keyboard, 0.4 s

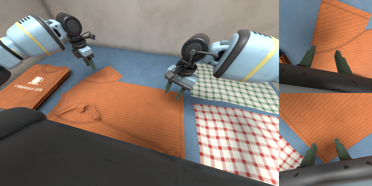R 155 358 251, -9 99 -14, -75 3 66, 47. L -288 356 450, 0 100 -1, 76 0 -65, 51. Base. Head 14 54. Camera 1253, 0 81 58, 100 0 0

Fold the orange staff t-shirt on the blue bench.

R> d18 f10 w11 i2 e13 l3 x2 L> d18 f10 w22 e14 x3
